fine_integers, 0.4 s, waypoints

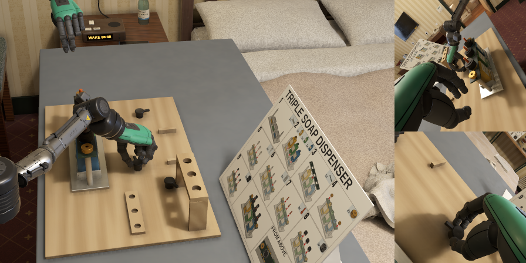R 615 -51 39, 5 2 -100, 94 34 6, 19, tips 15 30 124, 23 63 125, 6 65 125, -10 43 56, -22 42 51. L 472 281 202, 13 -27 -96, -16 94 -28, 20, tips 15 -29 125, 24 -64 125, 6 -64 126, -10 -40 66, -21 -39 59. Base. Camera 483 -1174 902, 20 80 -56, 98 -22 4
61539,-5081,3885,17840,25464,746,1876,1461,3009,12410,2326,6262,12489,641,6507,12497,-1048,4254,5613,-2188,4156,5113,47197,28135,20172,-2750,29973,-4251,2034,1506,-2908,12459,2405,-6444,12528,624,-6440,12578,-1001,-4001,6604,-2113,-3931,5918,0,0,0

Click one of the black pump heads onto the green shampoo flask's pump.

57662,-2806,11470,12018,28894,413,426,1500,4096,12104,2249,5795,12361,627,5909,12294,-1068,4263,5601,-2114,4068,5190,47186,28141,20173,-2749,29973,-4251,2009,1514,-2888,12462,2408,-6448,12526,621,-6432,12577,-1005,-4003,6619,-2165,-3931,5867,-5,15,4
